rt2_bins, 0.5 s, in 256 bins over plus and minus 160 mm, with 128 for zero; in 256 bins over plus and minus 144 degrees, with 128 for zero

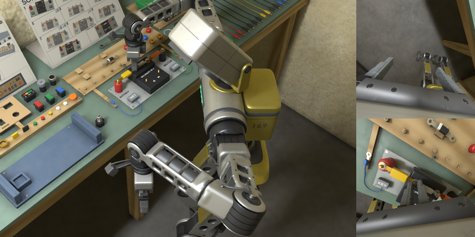R 331 -368 939, 0 0 -100, -5 -100 0, 12. L 293 312 1115, 0 0 -100, 0 -100 0, 110. Base. Camera 277 1031 2279, -6 -64 -76, -100 5 4

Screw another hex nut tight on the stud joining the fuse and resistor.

0 128 128 129 128 128 101 255 128 128 128 128 128 128 0 128 128 128
